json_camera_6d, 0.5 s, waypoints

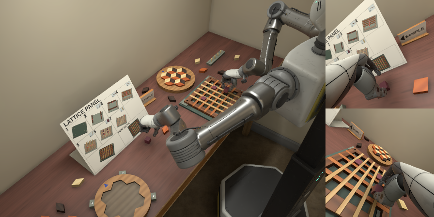R 370 -118 1633, -2 67 74, -79 -47 40, 10, tips 16 32 133, 17 68 135, 7 49 68, -11 47 60. L -67 118 1423, -2 67 74, 90 33 -28, 25, tips 14 -22 134, 17 -80 136, 7 -47 80, -11 -43 71. Base. Camera 1966, -2 -70 -71
{"right": {"position": [0.370, -0.118, 1.633], "rotation": [-0.617, 0.573, -0.539, -0.786, -0.467, 0.404], "gripper": 0.010, "thumb": [0.016, 0.032, 0.133], "index": [0.017, 0.068, 0.135], "middle": [0.007, 0.049, 0.068], "ring": [-0.011, 0.047, 0.060]}, "left": {"position": [-0.067, 0.118, 1.423], "rotation": [0.432, -0.665, 0.609, 0.902, 0.330, -0.279], "gripper": 0.025, "thumb": [0.014, -0.022, 0.134], "index": [0.017, -0.080, 0.136], "middle": [0.007, -0.047, 0.080], "ring": [-0.011, -0.043, 0.071]}, "base": [0.000, 0.000, 0.000]}

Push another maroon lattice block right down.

{"right": {"position": [0.370, -0.113, 1.638], "rotation": [-0.617, 0.573, -0.539, -0.786, -0.466, 0.406], "gripper": 0.000, "thumb": [0.020, 0.074, 0.112], "index": [0.026, 0.025, 0.111], "middle": [0.007, 0.048, 0.068], "ring": [-0.011, 0.046, 0.060]}, "left": {"position": [-0.077, 0.132, 1.423], "rotation": [0.428, -0.650, 0.628, 0.903, 0.331, -0.274], "gripper": 0.024, "thumb": [0.014, -0.022, 0.134], "index": [0.017, -0.080, 0.135], "middle": [0.007, -0.047, 0.079], "ring": [-0.011, -0.044, 0.071]}, "base": [0.000, 0.000, 0.000]}
